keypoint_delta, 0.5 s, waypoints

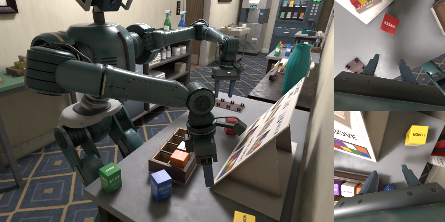R 113 396 456, 20 98 -1, -5 0 -100, 64. L 254 369 925, 0 100 0, -99 0 -16, 53. Base. Camera 516, 1 44 90, 100 -2 0

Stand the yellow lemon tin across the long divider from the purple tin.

R550502414532497479487497488 L500500500 B500500500
